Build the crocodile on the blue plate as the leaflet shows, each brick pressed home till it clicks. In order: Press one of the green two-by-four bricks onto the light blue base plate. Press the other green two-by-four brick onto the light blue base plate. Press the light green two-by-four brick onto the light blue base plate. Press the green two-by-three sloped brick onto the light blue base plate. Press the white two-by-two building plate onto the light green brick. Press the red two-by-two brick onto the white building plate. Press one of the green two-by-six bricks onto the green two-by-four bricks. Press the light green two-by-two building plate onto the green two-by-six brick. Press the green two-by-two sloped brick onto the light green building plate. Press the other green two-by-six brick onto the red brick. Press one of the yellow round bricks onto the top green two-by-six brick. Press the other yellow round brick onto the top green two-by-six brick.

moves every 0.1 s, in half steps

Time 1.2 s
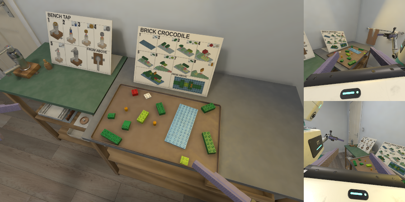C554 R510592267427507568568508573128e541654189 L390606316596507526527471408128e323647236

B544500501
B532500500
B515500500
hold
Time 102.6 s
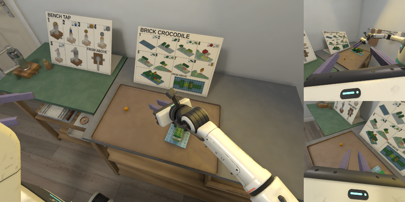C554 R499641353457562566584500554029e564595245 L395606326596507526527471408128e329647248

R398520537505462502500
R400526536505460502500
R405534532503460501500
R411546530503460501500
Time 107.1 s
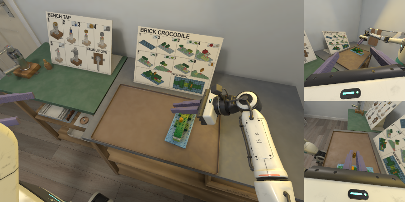C554 R520636342425557533541500591015e562606246 L395606326596507526527471408128e329647248

R572548471
R547554482
R517548494
R502528499
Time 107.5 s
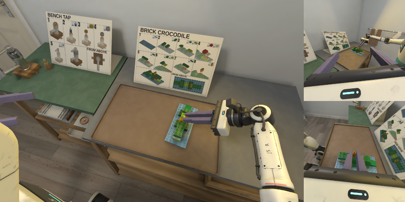C554 R531645338425557533540500591015e563610243 L395606326596507526527472408128e329647248

R500510500
hold
hold
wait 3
R496502501
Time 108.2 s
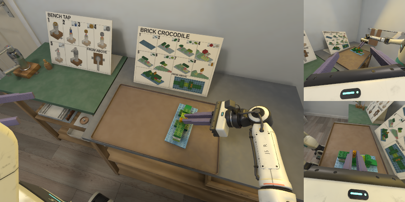C554 R531648338425558533540500591015e563611243 L395606326596507526527471408128e329647248

R495506504
R495508504
R499506503
R500508500
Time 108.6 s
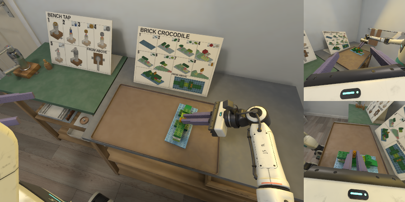C554 R530649339425558533540500592015e563611243 L395606326596507526527471408128e329647248

R500512500
R500518500499500498500
R500520500499500496500
R500518500
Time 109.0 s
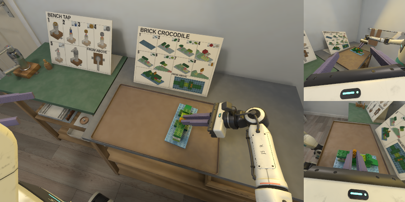C554 R530651339426558533540499592015e562612243 L395606325596507526527472408128e329647248

R502516499497500497500
R502510499497500499500
R502504499500500500500
hold
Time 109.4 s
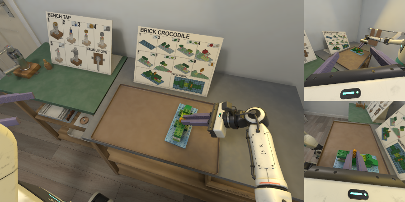C554 R530651339425558533540499592015e562612244 L395606326596507526527471408128e329647248

hold
R502502499500500500511
R500502500
hold
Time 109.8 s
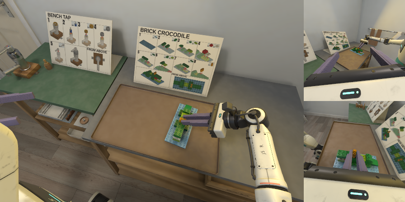C554 R530651339425557533540499592025e562612244 L395606326596507526527471408128e329647248

hold
hold
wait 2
R502474499
R504452494499500498540
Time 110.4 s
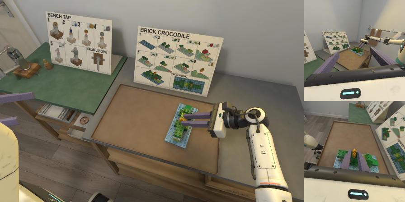C554 R530649339425558533540499592026e563611243 L395606326596507526527471408128e329647248

R524448471499498496540
R546456444499496496540e525468456
R561472426499498496540e529476443
R564488421496496495534
